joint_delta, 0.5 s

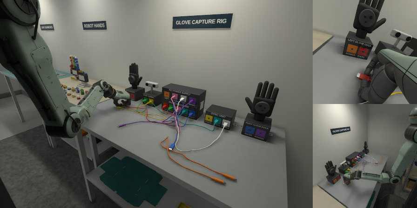R joints -29 7 97 -28 -61 58, 636 234 0, 28 21 -94, 92 -34 19, 3, tips 23 40 128, 24 74 130, 8 51 88, -13 48 79. Torso joints 605. Base. Camera -70 -559 467, 74 53 -40, 59 -81 1

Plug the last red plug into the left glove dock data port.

R559554472654418385502t500499501i499500501m500501501r500500500 B500500500
